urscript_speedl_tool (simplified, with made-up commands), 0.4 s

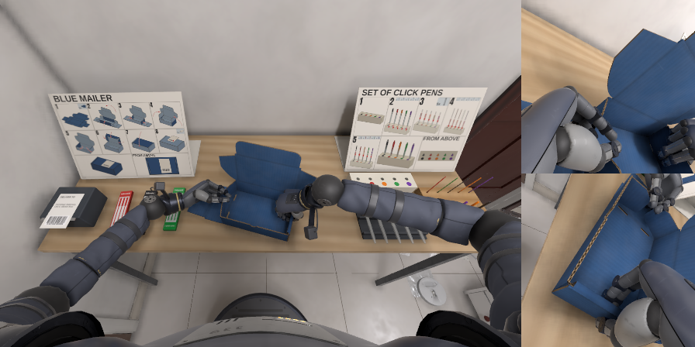R 97 641 288, 22 98 3, -92 20 33, 4, tips 14 37 123, 22 55 124, 7 56 123, -10 43 56, -22 40 53. L -110 615 348, 95 18 -25, -23 -11 -97, 0, tips 16 -39 124, 16 -54 125, 7 -43 75, -10 -40 66, -21 -39 59. Base. Head 0 54. Camera 671, 0 81 59, 100 0 0

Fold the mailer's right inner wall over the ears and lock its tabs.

right: speedl(in_tool([-0.001, 0.002, 0.017, -0.12, 0.00, 0.01]), a=5)
right: rq_move(255)
right: set_thumb([-0.005, -0.036, 0.025])
right: set_index([0.004, 0.017, 0.007])
right: set_middle([-0.001, 0.013, 0.007])
right: set_ring([0.000, 0.000, 0.000])
right: set_little([-0.001, 0.001, -0.003])
left: speedl(in_tool([0.000, 0.000, 0.000, 0.00, 0.00, 0.00]), a=5)
left: rq_move(226)
left: set_thumb([0.000, 0.000, 0.000])
left: set_index([-0.001, -0.003, 0.001])
left: set_middle([0.001, 0.002, -0.001])
left: set_ring([0.000, 0.000, 0.000])
left: set_little([0.000, 0.000, 0.000])
set_base([0.000, 0.000, 0.000])
set_head([0.00, 0.00])
